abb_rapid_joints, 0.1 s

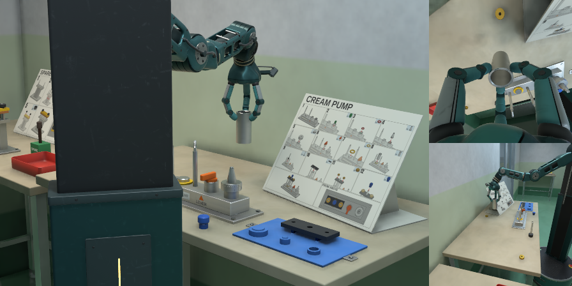R joints 45 52 52 15 -67 157, 540 -416 1052, 0 0 -100, -92 39 0, 39, tips 0 -27 152, 25 14 152, -24 14 152. Torso joints 802. Base. Camera -1322 74 1397, 95 -21 -22, -21 -98 0
MoveAbsJ [44.5,52.2,51.6,15.0,-66.6,157.2], vmax, fine, tool0;
g_MoveTo 39.0;
Set_thumb [0.0,-27.2,152.3];
Set_index [24.8,14.3,152.4];
Set_middle [-23.9,13.8,152.1];
Set_torso [802.2];
Set_base [0.0,0.0,0.0];

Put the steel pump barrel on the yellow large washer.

MoveAbsJ [43.8,46.3,64.3,14.8,-73.3,157.6], vmax, fine, tool0;
g_MoveTo 24.1;
Set_thumb [0.0,-14.3,147.5];
Set_index [6.8,6.3,144.4];
Set_middle [-7.8,6.8,145.1];
